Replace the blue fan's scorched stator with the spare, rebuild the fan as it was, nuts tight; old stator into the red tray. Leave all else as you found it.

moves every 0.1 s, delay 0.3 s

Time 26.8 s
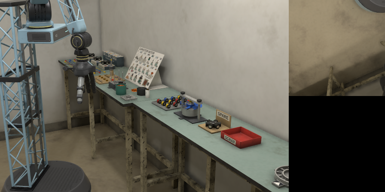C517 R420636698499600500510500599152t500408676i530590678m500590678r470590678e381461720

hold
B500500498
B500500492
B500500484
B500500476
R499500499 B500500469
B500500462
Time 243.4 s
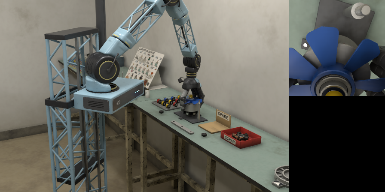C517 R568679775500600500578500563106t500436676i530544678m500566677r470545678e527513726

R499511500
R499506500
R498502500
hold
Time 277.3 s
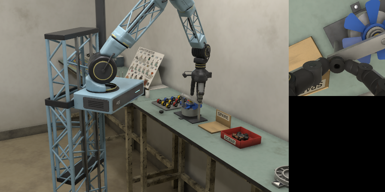C517 R577660754500600501511499599021t500477675i530597676m500521678r470595676e528503697

R500501499500555501500
R500501499500555500500
R500501499499555500500
R500500499500554500500
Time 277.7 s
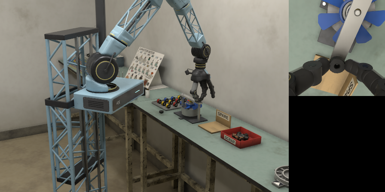C517 R577660754500600501578499563021t500477675i530597676m500522678r470595676e522500706

R500501499500554500500
R500501499500555500500
R500501499500555501500
R500501499500555501500
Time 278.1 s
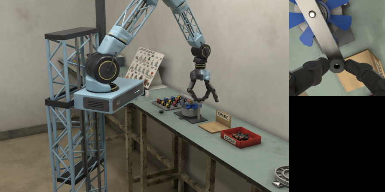C517 R578660754501600501599499488021t500477675i530597676m500521678r470595676e516500716

R500501499500554500500
R500501499500554500500
R500501499500554500500
R500501499500553500500
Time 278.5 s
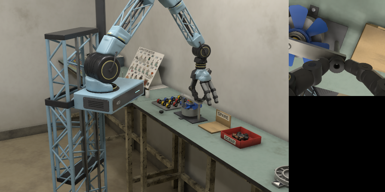C517 R578660754500600500560500420021t500476675i530597676m500521678r470595676e511500726

R500501499500553500500
R500501499500552500500
R500501500500552500500
R500501500500552500500
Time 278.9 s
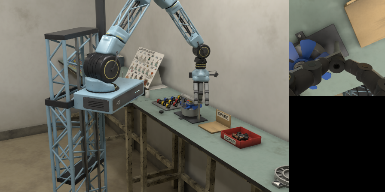C517 R578660754500600500486500401021t500476675i530597676m500521678r470595676e506502735

R500501499500552500500
R500501499500545500500
R500501500500536500500e489511521
R500501500500522500500
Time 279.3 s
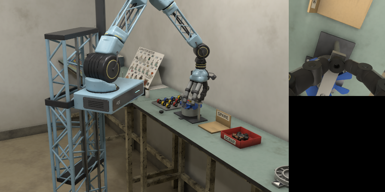C517 R578660754500600500421500438021t500476675i530597676m500521678r470595676e501505745

hold
hold
Rt500509497m500486495
R500501500500498500500t500504499m500494498
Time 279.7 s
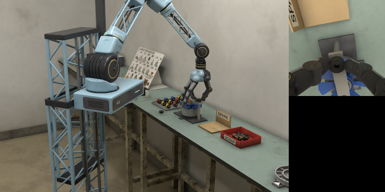C517 R578660754500600500402500478021t500476675i530597676m500521678r470595676e496509752

R500500499500497500500t500499500m500500501
R500500499500495500500m500501500
R500501500500486500500t500499500
R500501500500474500500t500499500
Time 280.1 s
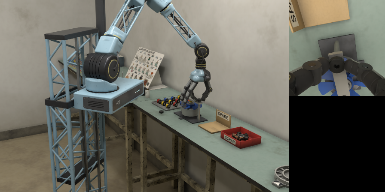C517 R578660754499600500403499477022t500476675i530597676m500522678r470595676e496509753

R500500500500462500500t500498500m500502500
R500499500500454500500t500495500m500504500
R500499500500450500500e511491481
R500499500500449500500t500497500i500506497r500507497
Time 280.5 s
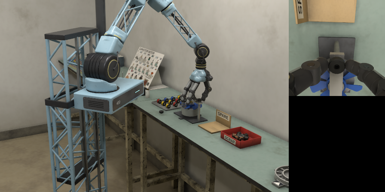C517 R578660754500600500413499451026t500474676i530597676m500524678r470595676e498508750

R499500500500448500500t500499500i500516491r500517491
R500500500500447500500i500516490m500501500r500522486
R500499499500447500500i500513491r500519487
R500500500500447500500i500506495r500512491
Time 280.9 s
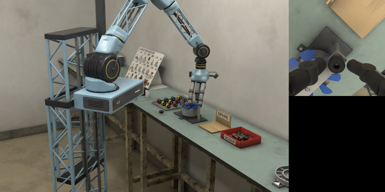C517 R578660754500600499469499405034t500470676i530600674m500527678r470598675e502504742

R500500500500447500500i500507494r500509493
R499499500500447500500i500508494
R499499499500447500500i500507495r500503497
R500500499500447501500i500506495r500501499
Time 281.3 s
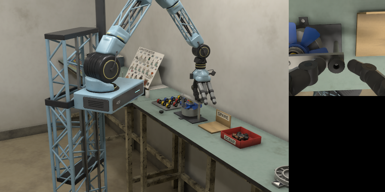C517 R578660754500600499546499411034t500470676i530611668m500528678r470620661e508501732

R500500500500447501500i500505496r500501499
R500500500500447500500i500507494r500504497
R499499499500447500500i500506494r500503497
R500499499500447500500
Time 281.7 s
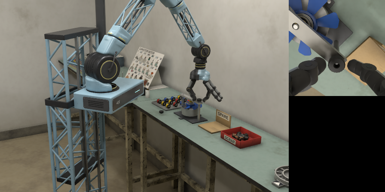C517 R578660754500600499595499470035t500470676i530617663m500528678r470622659e513500722

R500500499500447501500i500502498
R500500500500447501500i500505496
R500500500500447500500i500505496
R500500499500447500500
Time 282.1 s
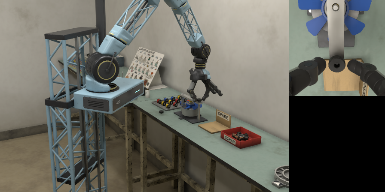C517 R578660754501600500588499547035t500470676i530620661m500528678r470625657e519500713

R499500499500447500500
R500500499500448500500
R500500500500449500500
R500500500500449500500
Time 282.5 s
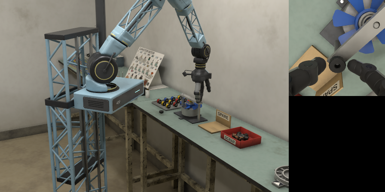C517 R577660754500600500528500596035t500470676i530624658m500528678r470625656e525501703

R500500499500449500500e512508480
R501500499500450500500
R500500500500450500500
R500500500500450500500
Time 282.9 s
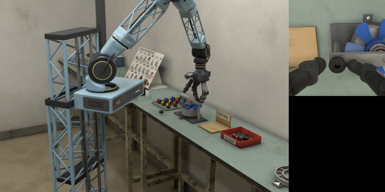C517 R577660754500600500454500589035t500470676i530623658m500528678r470625656e530504693

R500500500500450500500
R500500500500451500500
R500501500500452500500
R500500500500452500500
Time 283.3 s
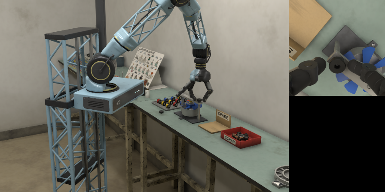C517 R577660754500600500406500533035t500470676i530623658m500528678r470625656e536508684

R500500500500452500500
R500500500500453499500
R499501500500455499500
R499500500500461500500
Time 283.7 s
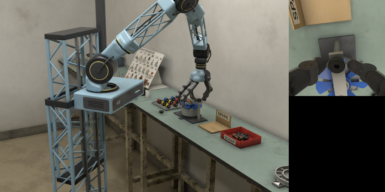C517 R578660754499600500407499462035t500470676i530623658m500528678r470625656e542514675

R500500499500471500500
R500500500500485500500
hold
hold
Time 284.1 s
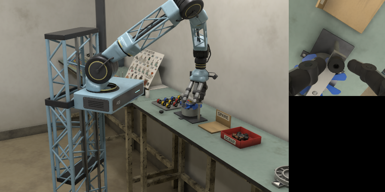C517 R578660754500600500447500416035t500470676i530623658m500528678r470625656e546521668

hold
R500500500500501500500t500502500m500497500
R500500500500502500500t500505500m500495500
R500500500500503500500m500495500
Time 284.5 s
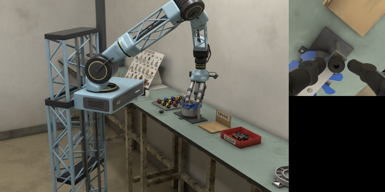C517 R578660754500600500454500411035t500470676i530623658m500528678r470625656e547522666

Rt500505500m500495500
R500499500500502500500t500501500m500495500
R500499500500503500500m500499500
Rt500505498i500499500m500493497r500497503
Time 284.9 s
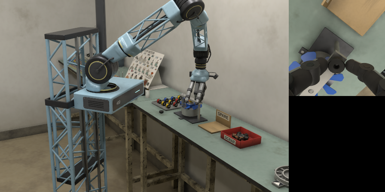C517 R578660754500600500451500413027t500474676i530623658m500524678r470625656e547522667

R500500500500504500500t500509497i500496503m500486495r500493506
R500500500500514500500t500512496i500492506m500482493r500493506
R500499500500526500500i500493505r500492506
R499499500500536500500i500495504r500492506
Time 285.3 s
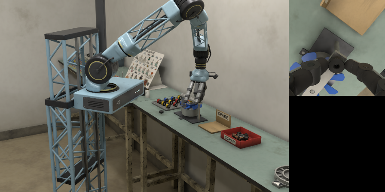C517 R578660754500600500448500415024t500474676i530621660m500522678r470624657e547521667

R500499500500543500500i500498501r500492506
R500499500500547500500r500492505
R500499500500548500500i500500499m500483494r500492505
R500500500501549500500r500492505
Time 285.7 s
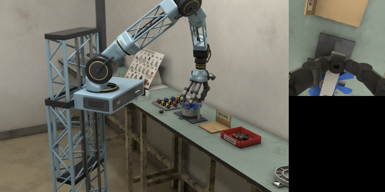C517 R578660754500600500418500443022t500476675i530608670m500521678r470614665e544518671

R500499500501549500500r500492505
R500499499500549500500i500505497r500492505
R501500500500549500500
R501499500500550500500
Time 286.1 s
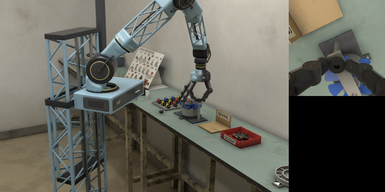C517 R577660754500600500401500512022t500476675i530603674m500521678r470605671e539511679

R500499499500551500500
R500500499500552500500
R501500499500551500500
R501499499500551500500
